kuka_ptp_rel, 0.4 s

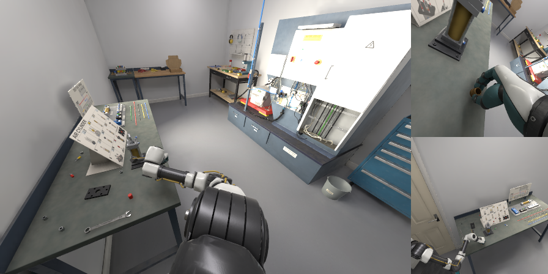R joints 3 44 94 10 -79 66, 420 -559 889, 0 -1 -100, 48 -88 0, 15, tips 16 31 124, 24 60 125, 7 60 125, -10 40 61, -21 39 55. Torso joints 391. Base. Head -74 35. Camera 21 -91 1510, 21 -79 -58, -96 -27 1

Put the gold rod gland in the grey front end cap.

PTP_REL {A1 -0.20, A2 2.81, A3 2.61, A4 2.84, A5 -2.10, A6 0.46}
GRIP(0.0)
SET_ring({ring_x 0.2, ring_y 0.7, ring_z -3.2})
SET_little({little_x -0.8, little_y 1.2, little_z -3.1})
